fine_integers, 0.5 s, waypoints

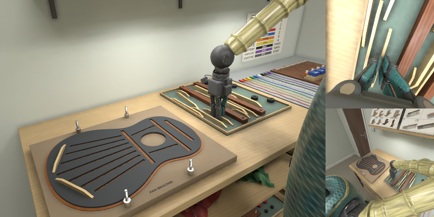R 574 -216 30, 0 0 -100, -18 -98 0, 7. Base. Camera 63 554 501, 66 -60 -45, -68 -73 -2
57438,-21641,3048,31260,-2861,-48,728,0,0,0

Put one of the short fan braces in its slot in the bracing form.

57500,-21496,5425,31265,-2861,-31,44,-7,1,0
